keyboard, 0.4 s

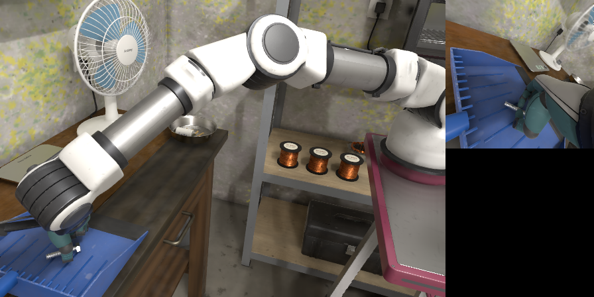R -248 483 455, 0 100 0, -35 0 94, 1, tips 17 33 107, 20 53 108, 6 46 63, -10 43 56. Camera 1250, 3 48 88, 100 -7 0

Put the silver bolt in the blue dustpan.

> z11 thumb 0 -9 1 index -2 14 1 middle 0 -1 5 ring 0 -2 4
